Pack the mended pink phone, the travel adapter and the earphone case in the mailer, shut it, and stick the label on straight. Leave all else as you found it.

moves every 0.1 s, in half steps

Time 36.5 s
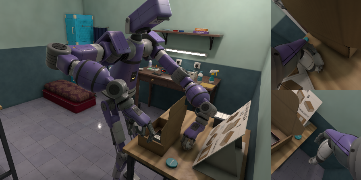C522 R511613391500600499590500457068t515505625i524588626m506588625r490540566e422542424 L580657432504600503581495558043t515483624i524425625m507424625r490459558e577582506

L519448524499494502500t501484497r500499498
L538446555499486504500
L551460582498480509500
L558474598498474509500e572504628
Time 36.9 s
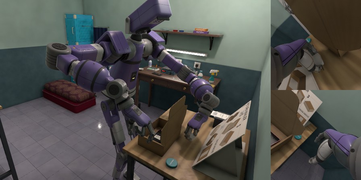C522 R511613391500600499590500457068t515505625i524588626m506588625r490540566e422542424 L587646442502600502576497565043t515483624i524425625m507424625r490458556e592582524

L553484605498472509500
L545484605498472506500
L534482609496472505500
L517482613496470505500
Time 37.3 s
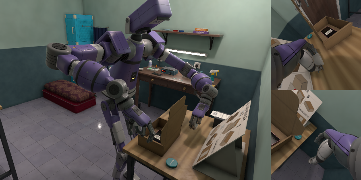C522 R511613391500600499590500457068t515505625i524588626m506588625r490540566e422542424 L596642463498600499561502579043t515483624i524425625m507424625r490458556e601582552

L490482609497468503500
L459482599497466500500e500472631
L426482573499466502500
L400482539500468500500
